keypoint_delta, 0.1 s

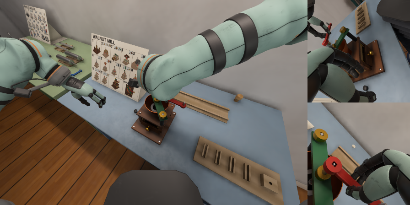R 54 301 247, 1 100 1, 51 -1 86, 11, tips 13 28 104, 19 51 105, 4 52 104. L -224 314 227, 0 100 1, -100 0 9, 37, tips 13 -14 104, 18 -64 105, 4 -64 105. Base. Head 0 43. Camera 515, 0 80 60, 100 0 0

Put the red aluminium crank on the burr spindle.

R501501500505501510494501491t502516494i499489496m500495498 L500500500505500500496500501t500501500i500500500m500500500 B500500500
